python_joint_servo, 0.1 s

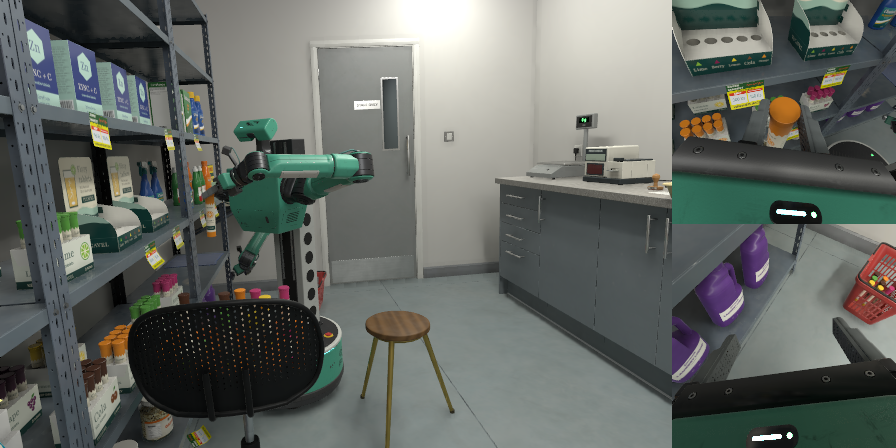R joints -66 7 -13 128 135 107 121, -68 -345 533, -43 -70 -56, -90 32 29, 110. L joints 125 66 -116 101 -21 52 -64, 584 245 1051, 20 -89 -41, -98 -21 -1, 33. Torso joints 456. Base. Camera 1530 1391 1170, -81 -56 -17, -56 83 -5
right.servo_j([-1.149, 0.126, -0.232, 2.240, 2.351, 1.868, 2.115])
right.gripper.move(0.110)
left.servo_j([2.181, 1.158, -2.029, 1.769, -0.359, 0.910, -1.125])
left.gripper.move(0.033)
torso.move(0.456)
base.move(0.000, 0.000, 0.000)

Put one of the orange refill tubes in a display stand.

right.servo_j([-1.151, 0.127, -0.232, 2.244, 2.351, 1.869, 2.114])
left.servo_j([2.203, 1.101, -2.025, 1.837, -0.312, 0.867, -1.121])
left.gripper.move(0.029)
torso.move(0.455)
